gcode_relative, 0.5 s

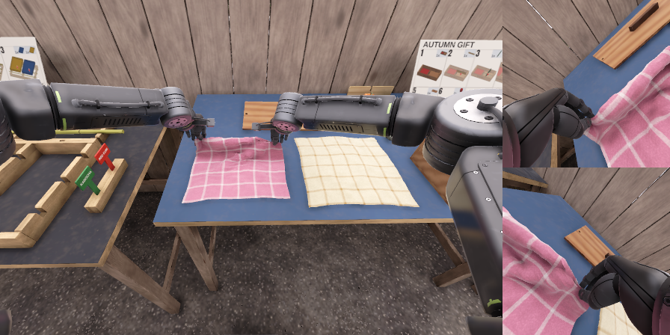R 654 -75 62, 5 0 -100, 100 0 5, 0, tips 13 37 102, 17 48 105, 3 47 104, -10 44 102, -23 46 92. L 653 161 74, 5 0 -100, -100 0 -5, 0, tips 12 -44 100, 21 -47 105, 3 -48 105, -11 -43 102, -23 -44 92. Base. Head 0 46. Camera 135 0 482, 69 0 -72, 0 -100 0

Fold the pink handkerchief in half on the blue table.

T1 G91 G1 X-25.7 Y0.7 Z14.1 A-0.2 B-2.3 C0.6 S0.5
T2 G91 G1 X-36.7 Y0.6 Z17.0 A0.0 B-1.5 C0.7 S0.0
